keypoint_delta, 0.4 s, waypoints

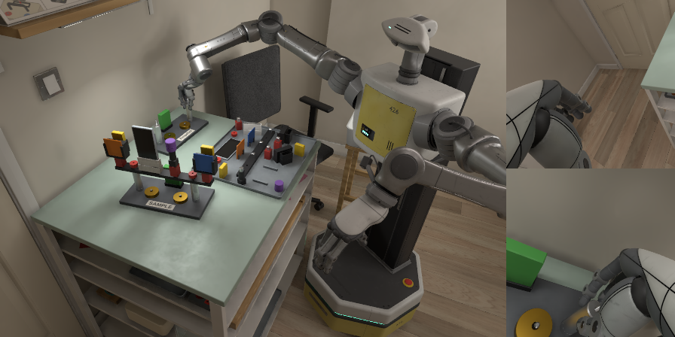R -295 776 1476, -1 100 0, -69 0 72, 13, tips 16 34 134, 27 61 135, 2 67 135, -11 46 60. L 197 639 534, 0 100 0, 86 0 51, 104, tips 9 10 133, 25 -112 135, 6 -113 135, -11 -113 131. Base. Camera 872, 0 61 79, 100 0 0

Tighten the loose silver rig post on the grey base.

R501499503504501497497501502t500499500i499501500m503503501r500500500 L500500500 B500500500
